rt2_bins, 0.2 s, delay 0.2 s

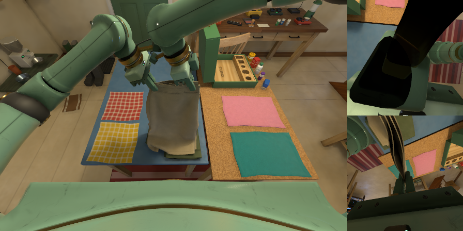R 436 -66 1199, 3 -41 -91, 99 -12 8, 5. L 456 70 1175, 3 -40 -92, -99 12 -9, 5. Base. Head 0 57. Camera 93 0 1541, 54 0 -84, 0 -100 0

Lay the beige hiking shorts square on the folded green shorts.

0 135 125 121 130 128 129 255 134 124 122 130 128 130 255 128 128 128 128 128
